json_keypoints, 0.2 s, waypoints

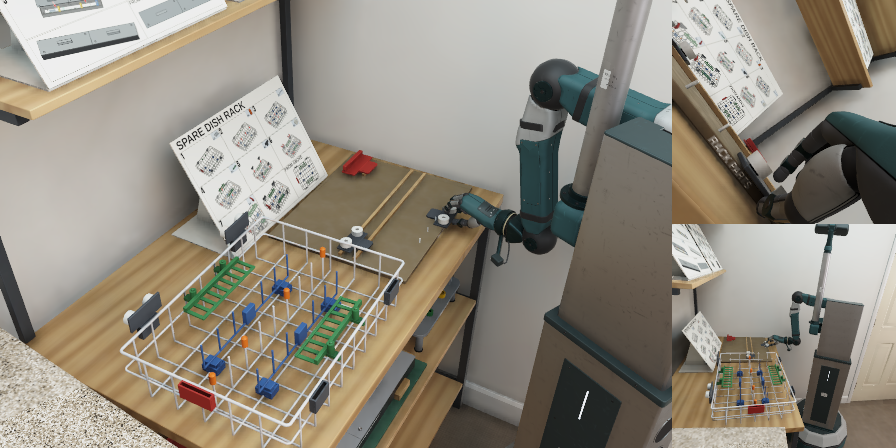R -42 524 30, 0 78 -63, -29 60 74, 11, tips 15 27 126, 16 61 125, 6 44 74. Base. Camera -1061 -453 998, 46 67 -58, 82 -57 0
{"arm": {"points": [-41.3, 430.8, 105.5, -37.2, 514.6, 18.3, -46.1, 533.1, 41.1], "thumb": [15.5, 26.9, 125.7], "index": [15.6, 61.2, 125.2], "middle": [6.3, 44.0, 74.5]}, "base": [0.0, 0.0, 0.000]}

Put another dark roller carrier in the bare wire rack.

{"arm": {"points": [-41.6, 431.1, 106.9, -39.6, 519.5, 25.1, -46.1, 533.0, 42.7], "thumb": [17.5, 34.9, 124.7], "index": [15.2, 60.9, 125.2], "middle": [5.5, 43.8, 74.5]}, "base": [0.2, 0.0, 0.000]}
